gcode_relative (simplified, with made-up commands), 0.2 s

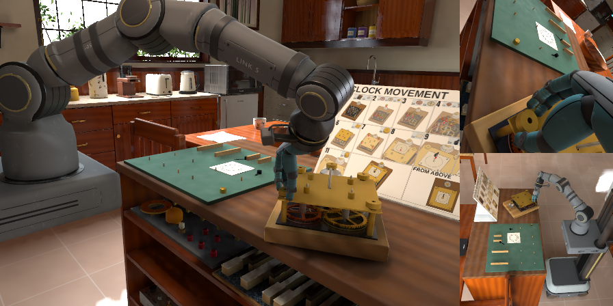R 372 -361 99, 1 2 -100, 58 81 2, 31, tips 12 18 105, 20 62 105, 5 61 105. Base. Camera -99 -719 323, 65 71 -26, 74 -67 1

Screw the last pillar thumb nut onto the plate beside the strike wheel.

G91 G1 X0.0 Y0.0 Z0.0 A0.0 B0.0 C0.0 S23.8
M100 (thumb) 0.8 5.6 0.5
M100 (index) -0.1 -4.7 0.7
M100 (middle) 0.0 -4.5 0.1
